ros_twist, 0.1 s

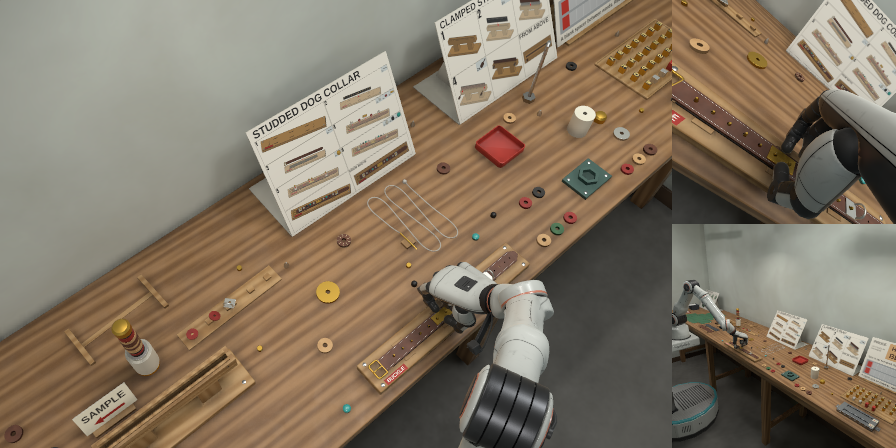R 387 -463 28, 5 0 -100, 100 1 5, 7, tips 24 45 155, 25 84 157, 9 63 96, -15 59 85, -31 57 77. Base. Camera 113 120 1361, 39 -36 -85, -68 -73 0

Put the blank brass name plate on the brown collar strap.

twist: {linear: {x: 0.000, y: 0.000, z: 0.000}, angular: {x: 0.00, y: 0.00, z: 0.00}}
gripper: {position: 0.011}
thumb: {thumb_x: 0.000, thumb_y: 0.000, thumb_z: 0.000}
index: {index_x: -0.005, index_y: 0.016, index_z: -0.001}
middle: {middle_x: 0.000, middle_y: 0.000, middle_z: 0.000}
ring: {ring_x: 0.000, ring_y: 0.000, ring_z: 0.000}
little: {little_x: 0.000, little_y: 0.000, little_z: 0.000}
cmd_vel: {linear: {x: 0.000, y: 0.000}, angular: {z: 0.00}}
